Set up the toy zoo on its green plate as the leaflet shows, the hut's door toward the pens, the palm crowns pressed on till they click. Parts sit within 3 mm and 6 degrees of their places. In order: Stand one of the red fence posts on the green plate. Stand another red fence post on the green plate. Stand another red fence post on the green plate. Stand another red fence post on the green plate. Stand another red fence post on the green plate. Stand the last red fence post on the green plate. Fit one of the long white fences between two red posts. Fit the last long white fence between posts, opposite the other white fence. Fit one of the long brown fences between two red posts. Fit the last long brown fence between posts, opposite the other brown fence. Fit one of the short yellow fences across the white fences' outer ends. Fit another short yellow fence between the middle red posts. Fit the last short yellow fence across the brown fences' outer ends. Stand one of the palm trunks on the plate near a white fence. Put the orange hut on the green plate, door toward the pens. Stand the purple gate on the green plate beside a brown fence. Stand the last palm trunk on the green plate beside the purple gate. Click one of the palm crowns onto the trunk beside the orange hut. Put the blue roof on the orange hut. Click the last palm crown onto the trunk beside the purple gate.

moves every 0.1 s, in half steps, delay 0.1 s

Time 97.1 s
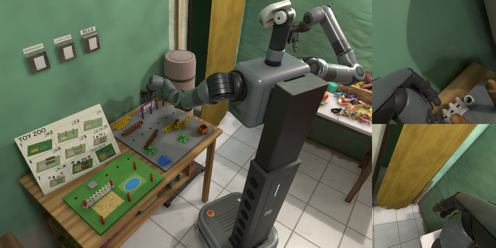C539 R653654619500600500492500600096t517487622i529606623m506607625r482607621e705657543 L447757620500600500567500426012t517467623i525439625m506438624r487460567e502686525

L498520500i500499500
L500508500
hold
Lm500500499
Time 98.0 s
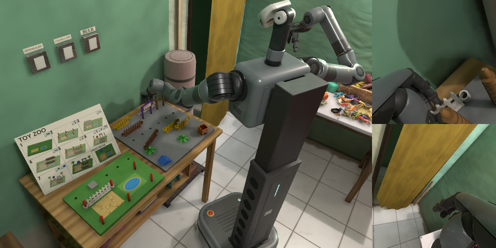C539 R653654619500600500492500600096t517487622i529606623m506607625r482607621e705657543 L447759620500600500567500426008t517467623i525441625m506442624r487460567e503685527

Lt500497500i500505500m500505500
Lt500497500i500505500
Lt500497500i500505500m500504500
Lt500496499i500502499m500502499r500500499
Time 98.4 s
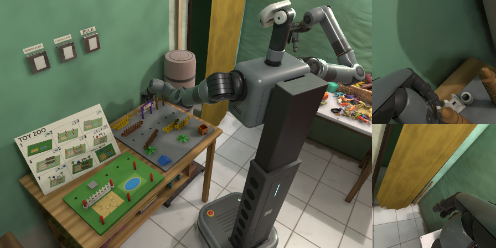C539 R653654619500600500492500600096t517487622i529606623m506607625r482607621e705657543 L447759620500600500567500426003t517465623i524445625m506446625r487460567e503685527

Lt501486495i500506497m500505497r500500497
Lt503477490i499510494m500509494
Lt503477490i499512495m500510494r500500497
Lt503477491i499513495m500511494r500500497
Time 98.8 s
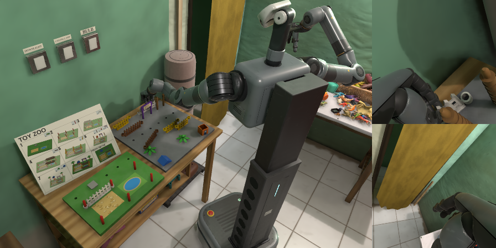C539 R653654619500600500492500600096t517487622i529606623m506607625r482607621e705657543 L447760620500600500567500426000t517462622i524446624m506447624r487460564e503685527

Lt503478491r500500497
Lr500500497
Li499514494r500500497
L500498500
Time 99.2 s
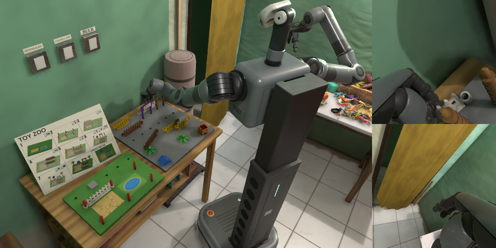C539 R653654619500600500492500600096t517487622i529606623m506607625r482607621e705657543 L447759620500600500567500426000t517462623i524446625m506447624r487460561e503685527

L500486500r500499497
L500470500
L500444500
L500420500r500499499
